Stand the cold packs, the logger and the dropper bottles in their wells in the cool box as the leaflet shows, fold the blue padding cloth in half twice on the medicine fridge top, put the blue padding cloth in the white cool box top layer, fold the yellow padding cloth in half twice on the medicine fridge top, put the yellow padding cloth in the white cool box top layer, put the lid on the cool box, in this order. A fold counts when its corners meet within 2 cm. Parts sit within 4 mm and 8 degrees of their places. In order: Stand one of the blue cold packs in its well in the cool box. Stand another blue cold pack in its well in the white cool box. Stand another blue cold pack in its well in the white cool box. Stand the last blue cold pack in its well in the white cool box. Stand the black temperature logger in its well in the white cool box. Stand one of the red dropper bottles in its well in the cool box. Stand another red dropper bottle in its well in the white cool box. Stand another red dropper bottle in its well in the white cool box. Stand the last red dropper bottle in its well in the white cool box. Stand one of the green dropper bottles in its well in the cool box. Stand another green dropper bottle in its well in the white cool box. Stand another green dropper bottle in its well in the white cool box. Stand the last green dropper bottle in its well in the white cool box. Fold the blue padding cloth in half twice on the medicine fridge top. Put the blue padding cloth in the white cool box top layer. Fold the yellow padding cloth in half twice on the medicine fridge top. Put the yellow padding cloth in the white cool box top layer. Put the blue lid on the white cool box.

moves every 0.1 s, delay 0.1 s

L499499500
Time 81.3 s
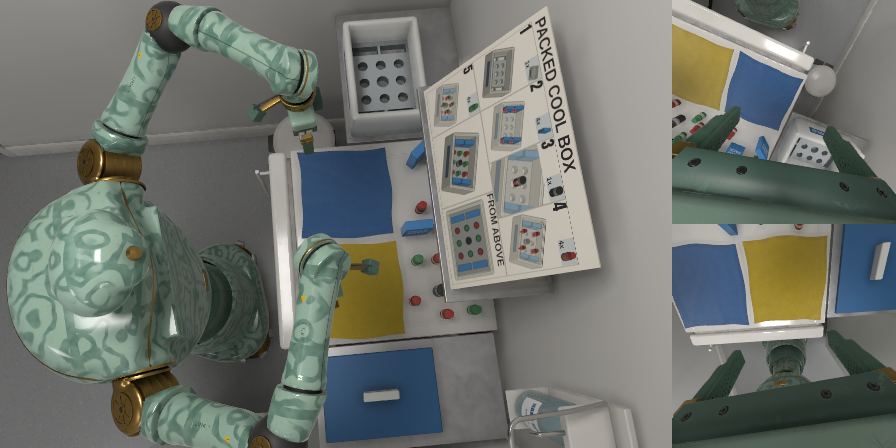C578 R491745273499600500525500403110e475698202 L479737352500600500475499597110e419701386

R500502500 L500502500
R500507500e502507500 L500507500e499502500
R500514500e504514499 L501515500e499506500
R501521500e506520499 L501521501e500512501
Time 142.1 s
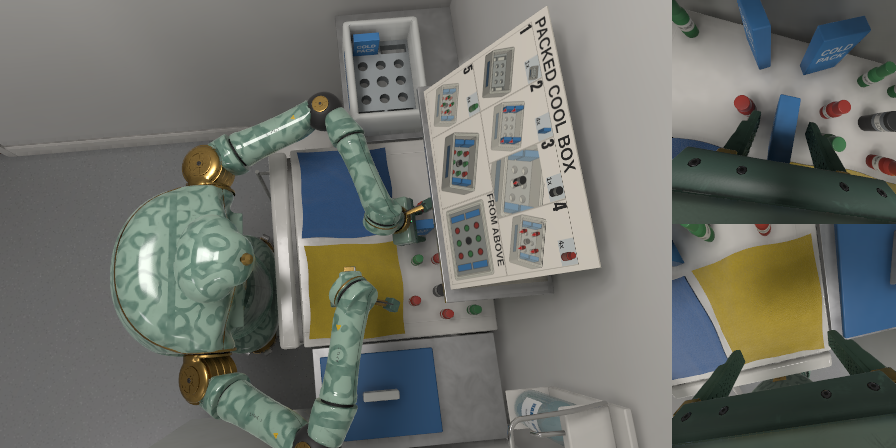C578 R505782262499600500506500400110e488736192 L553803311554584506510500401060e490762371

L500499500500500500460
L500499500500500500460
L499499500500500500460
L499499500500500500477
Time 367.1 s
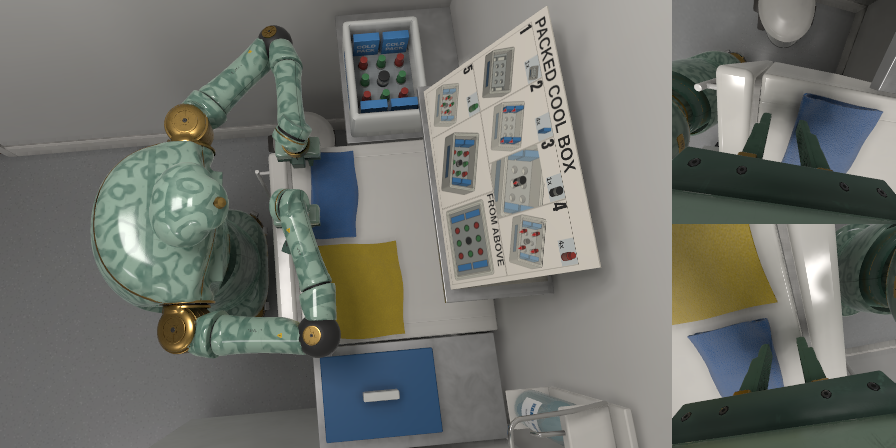C578 R474812314506600501400506495034e488753242 L475813357505600500600495505034e457776425

hold
hold
R500496500500496500504 L502495500500503501504
R502493500500492500500 L505490500500508502500
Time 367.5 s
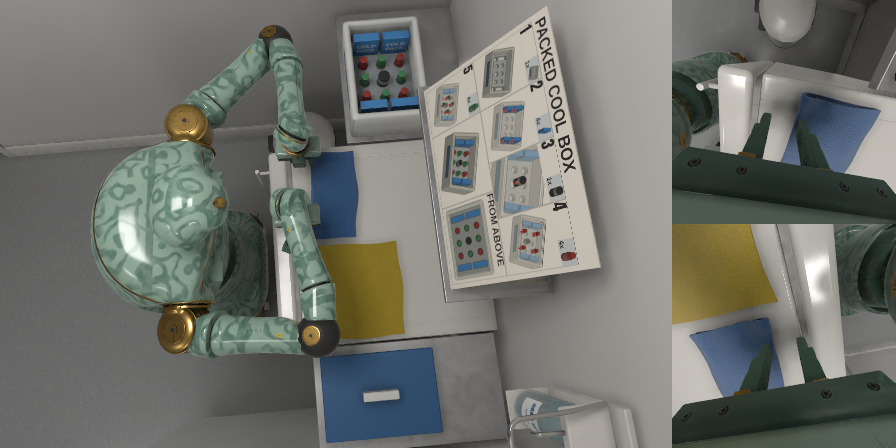C578 R475812314506600501400506495034e488753242 L475812358505600500600495505034e457776425

R503489499500488500500 L509484499500513503500
R503486499499484500500 L512482499500515503500
R503487500499483500500 L513485498499517503500
R503489501499483500500 L513490498499517502500
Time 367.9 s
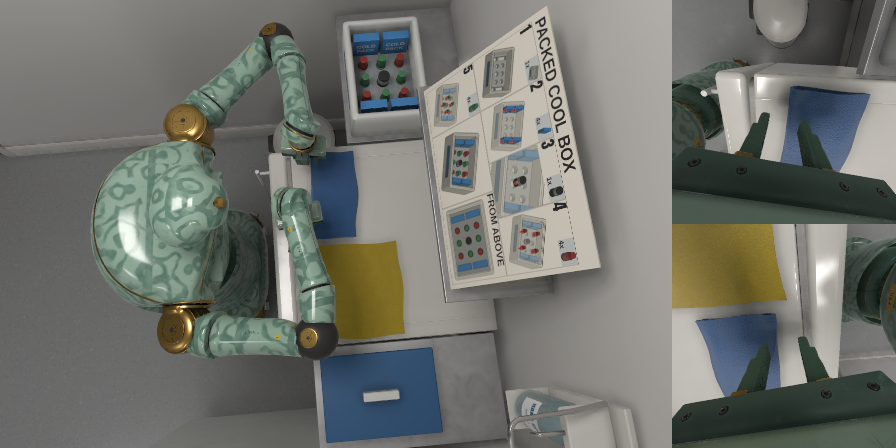C578 R476808313505600501402506479038e487750241 L479807357501600500599499489038e459771424

R503492502499483500500 L514495497498517502500
R502494502498483499500 L515497496498517501500
R502497502497483498500 L515498496497517501500
R501498502497483499500 L514498496497517501500
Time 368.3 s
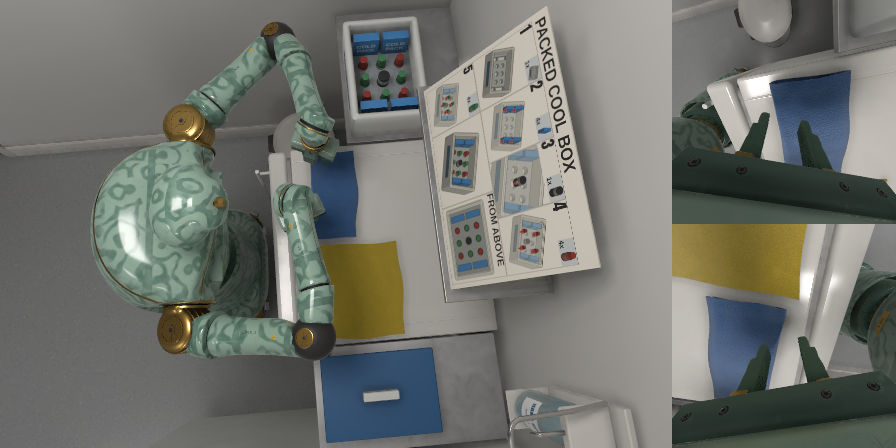C578 R477804314506600501411505455038e486746242 L485804356498600498593501464038e461768422

R501498503497483499500 L515499496498517501500
R501498503497484499500 L515499496498517501500
R501499503497484498500 L514498497497517502500
R501499503497483498500 L514498497497517502500
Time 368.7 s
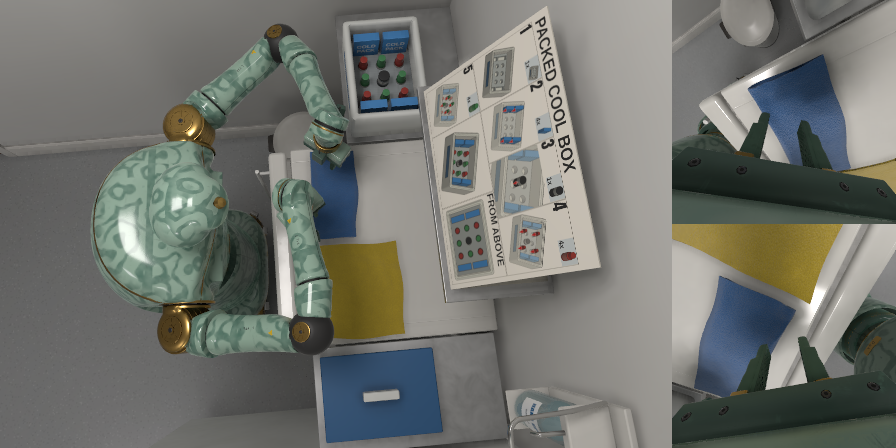C578 R478804315507600498425504434038e485744245 L491804355494600495581502442038e463767419

R502498503497483499500 L514499496498517501500
R502498503497483499500 L513499495498517501500
R501499504498483499500 L513500493498517501500
R501500506498483498500 L512501491497516501500
